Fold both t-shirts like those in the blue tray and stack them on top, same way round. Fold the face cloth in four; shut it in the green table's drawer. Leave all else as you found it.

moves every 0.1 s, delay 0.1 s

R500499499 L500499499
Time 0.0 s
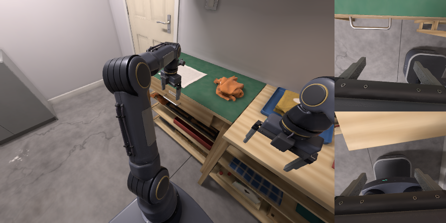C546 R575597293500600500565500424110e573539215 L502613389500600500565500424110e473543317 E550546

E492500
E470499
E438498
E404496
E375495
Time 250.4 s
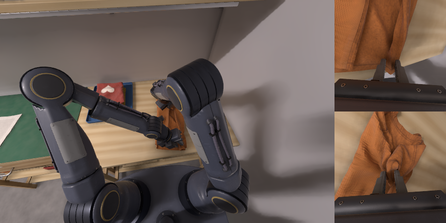C555 R502655367520592534575463555026e512547295 L514660307551586502586449510023e426558304 E493554

R497498496495499507500 L499497499499501509500
R497498497495499506506 L498497499499500509505
R497498497495499505500 L499498498499500508500
R498498498496499504500 L499498498500500506500
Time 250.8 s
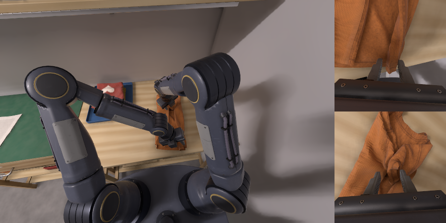C555 R501654366511596527577474559044e520546298 L514659307539592501591461511036e428558305 E493554

hold
R499499499
hold
R500499499
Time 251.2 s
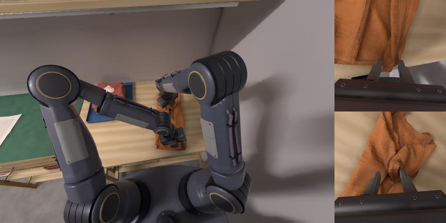C555 R500654366508597524577479560044e523545299 L513659306534594500593466510036e430557304 E493554

hold
hold
R501499499
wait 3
R501500499499500501500 L500497500500500501500
R501500499499500503503 L500494500
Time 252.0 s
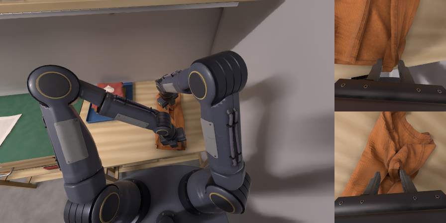C555 R501654366508597524577479560044e523545299 L513659306534594500593466511036e430557304 E493554

R501500500498499504500 L500490500501500502500
R501500500497499505505 L500487499501500503500e498497496
R501501500495499505500 L500485499501500504500
R500501500494499506504 L499485499501500505500
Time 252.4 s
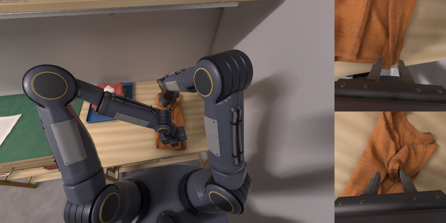C555 R501654366503598521578485561049e527545301 L513655307532595501594468510036e430556303 E493554

R499500499494498508500 L498486499502500505500
R499499498493498509503 L496488500502500505500
R498499498493499509500 L491491500502500504500
R496499496493500509504 L486492501502500503500
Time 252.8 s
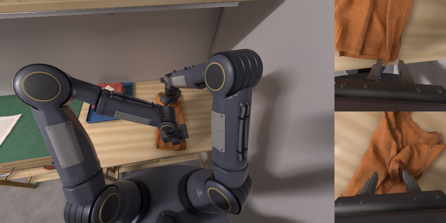C555 R501654366492599512577498564056e534547305 L512649307525597503596475510036e430553300 E493554

R489499491493500509500 L481494500502500502500
R481498485493501509500 L477495500502500503500
R476499482495501506500 L473495501503500503500
R476500481 L473495501503500503500e481495485
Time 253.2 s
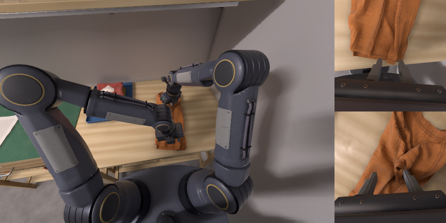C555 R496654363480598502576515563060e539548308 L505647307521597506597478509036e425550295 E493554

R475502481 L473495502502500503500
R477501484501501500495 L474496503502500503500
R487494492503504500500 L476496503503500503500
R499484501505507499490 L479495503503501502500
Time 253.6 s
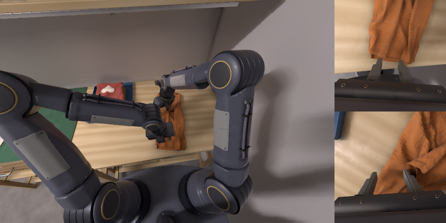C555 R487655356478598501577517562060e535547307 L494645308518598509598482508036e418548288 E493554

R507477508506509499500 L481495504503501502500
R509475511507510499492 L480495506504501503503
R512480513507509499500 L480495508504502503500
R514486514506509499500 L481495508504502502500
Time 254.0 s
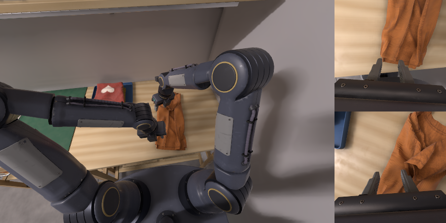C555 R488647358480597511584511553048e535543300 L485643311515598514599484506036e414545280 E493554

R516490516505509498500 L481496509504502502500
R518490518505509498495 L481496510504501503500
R520491520505508499500 L482496511504501503500
R523492522505509499500 L482495512504501502500
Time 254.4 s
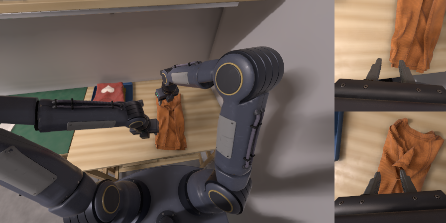C555 R494642365484597521590506543043e536541297 L477642315512597519599487503039e411544274 E493554

R524494522505508499500 L483496512504502502500
R521495519504507499500 L486496511503501502500e494501494
R520496518504506499500 L488497509502501502500
R517498515503505499497e497502503 L490498507502501501500
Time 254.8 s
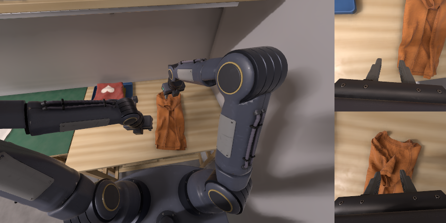C555 R503640374488595529594502533043e537541297 L470640320510597524599490500039e409543269 E493554

R514499512503504499500 L492498505502501501500
R510499508 L495498504502500501500
R506499504501501500500 L497499502
hold
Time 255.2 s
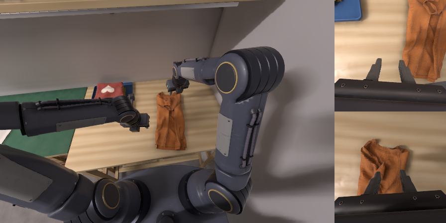C555 R509639380491594533596500527043e537542298 L467640322509596526600491499039e408543268 E493554

hold
hold
L501499499
hold
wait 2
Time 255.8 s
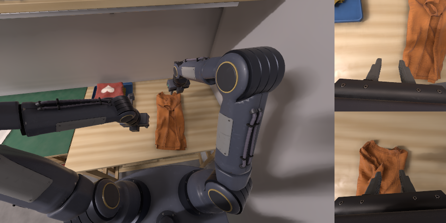C555 R509639380491594533596500527040e537542298 L467639323508596526600492499039e408543267 E493554

R501499500500499500500 L501498503500502500500
R502499501500497499500 L501497507500504500503
R504499503501494499500 L502496511500507500500
R505500504501492498500 L502495514500509500500
R506500505501490498500 L503493519500511500500
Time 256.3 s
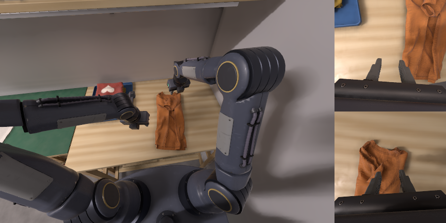C555 R510639381490594533595499531040e538542299 L467639325510596525599492494039e407544269 E493554

R505499505501489497503 L504493522500513500500
R507499506501487497500 L505494526500515500500
R507499507501486497500 L505494527501516500500
R507499507501485497500 L506495528501517500500e491520526
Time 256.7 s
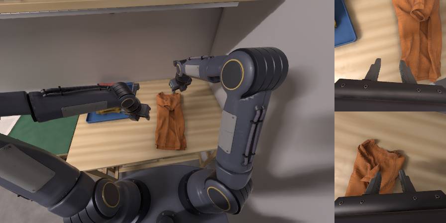C555 R512639383489594532589495546043e541543301 L468636335514596523597491476042e404548276 E493554

R506499506502485496500 L506496528500518500503
R505499506502485496500 L506498528500517500500
R504499506501485497500 L506498528501517500500
R504500505500485497500 L507498528501517500500
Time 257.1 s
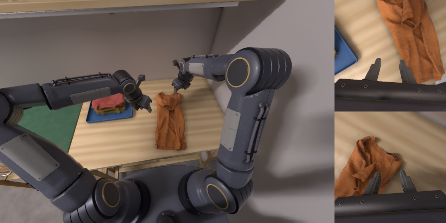C555 R515639386487594532577489563043e545545303 L471635346520596518588491453042e401557287 E493554

R503500504500485498500 L508499527501517501500
R502501503499485499500 L509502527501517501500
R502501503498485500500 L509504527501517501500
R502504503497484500500 L509506528501517501500e510526529
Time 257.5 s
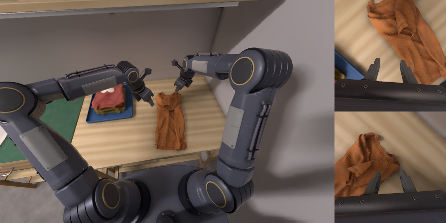C555 R516639389483594528561488578043e549547307 L474635358523596514574492433045e403565298 E493554

R502505503497485500500 L509507527502517502500
R502506502497485500500 L510509527502517501500
R501506501497485500500 L510510527501517501500
R501507502498485500500 L509511525501517501500
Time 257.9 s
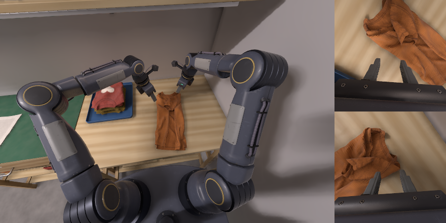C555 R516642390478596519542491590043e553551312 L477638370524597509555494417045e408575309 E493554

R500509502498485499500 L509512525502517501500
R500509501497485499500 L508512524502517501500
R499509501497485500500 L506513523502516501500
R500510501497486500500 L505515520502515501500
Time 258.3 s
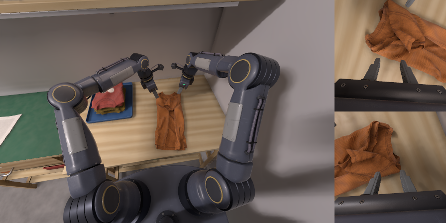C555 R516645391476596511521495598043e555556317 L481643380525597504533496406045e416583317 E493554

R500511501498488499500 L505516516502514501500
R500512500498489499500 L504515513502512501500
R500512500498491499500 L502514511502510500500
R500509500499493499500 L502511508502507500500
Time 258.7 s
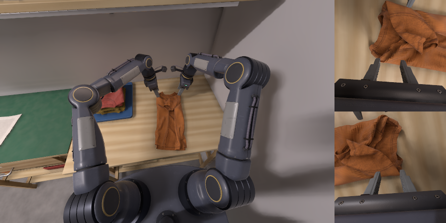C555 R516650392475597502503498600043e555562322 L483650388524597501513498401045e424591322 E493554

R499507500499495499500 L501508505502505500500
L501504502501503500500
hold
hold
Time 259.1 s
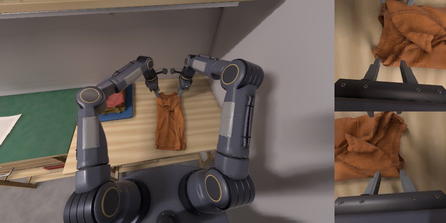C555 R516654392476597498495500600043e554565324 L484654391524597501505500400045e426594324 E493554

R500499499
L499499499
hold
L499499499
R499499499 L499498499
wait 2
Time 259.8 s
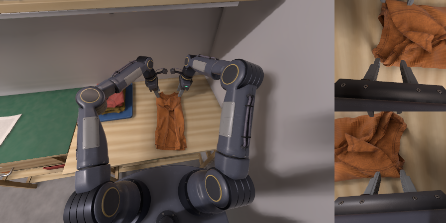C555 R516653392476597499496500600043e554565324 L483653391524597501505500400045e426594324 E493554

hold
R500501499 L500501499
R499503499 L500504499
R499507499 L500507499e500508502
R499508499 L501509499e501510503
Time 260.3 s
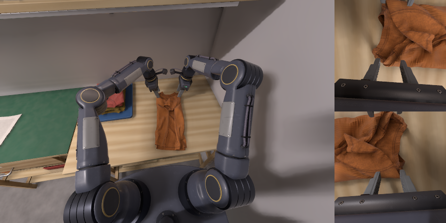C555 R516654392476597499496500600043e554565324 L483654391524597501505500400045e426594324 E493554

R499509499 L501509499
R499509499499500500500 L502509499499500500500
R499510499 L501509499
R498510499 L501510499
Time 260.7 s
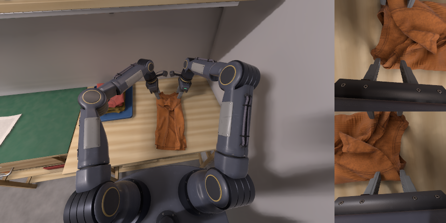C555 R516658392476597498496501600043e554567326 L484658391524597500505499400045e426597325 E493554

R498509499 L501510499500500500497
R498508499 L501509499
R499507499 L501507499
R499506499 L500505499500500500496
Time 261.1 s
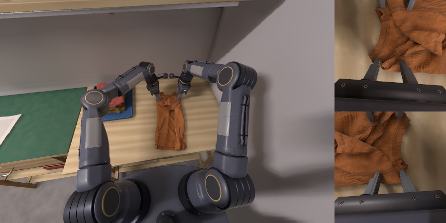C555 R515662392476597498496501600043e553569327 L484662391524597500505499400044e427599325 E493554

hold
L500501500500500500503
hold
hold
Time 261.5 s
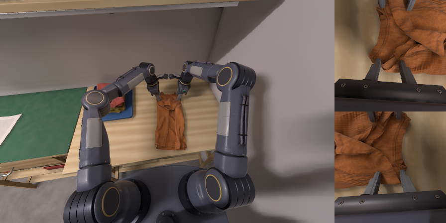C555 R515663392476597498496501600043e553570328 L485663391524597500505498400041e427600326 E493554

R500502499500500500500
hold
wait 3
R499502499500500500496 L500501498500500500495
R499502498
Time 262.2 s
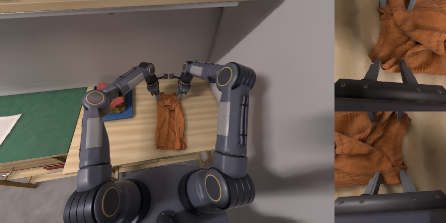C555 R515663392476597497496502600043e553570328 L485663391524597500505498400044e427600326 E493554

R500502497500500500490 L500501497500500500490
R500502497501500500490 L500501496
R500502497501500500490 L499501497500500500495
R500502497 L500501497
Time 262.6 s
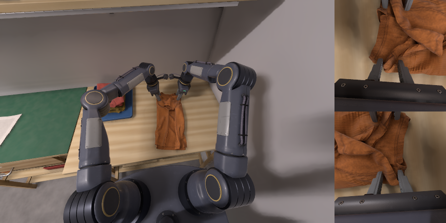C555 R515663392476597497495502600029e553570328 L485663390524597499505498400030e427600326 E493554

R500502497500500500497 L500501497500500500495
R500502497 L500501496
R500503497500500500495 L499501497500500500495
R500502496 L500501496
